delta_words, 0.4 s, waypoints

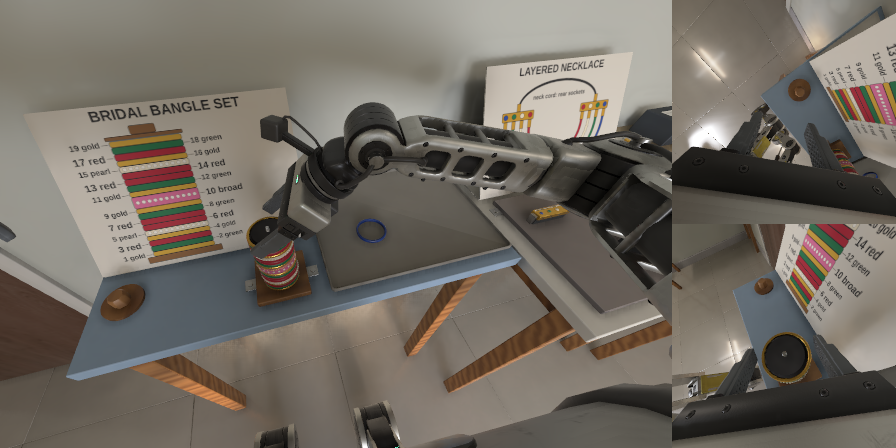R -107 296 258, -71 71 0, 0 0 100, 79. L -410 225 162, 0 100 0, 56 0 83, 60. Base. Head -11 48. Camera 452, 0 75 67, 100 0 0

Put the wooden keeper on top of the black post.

R right 47 up 13 away 3 tipaway 0 L right 8 down 42 away 23 ccw 6 close 19 B500500500
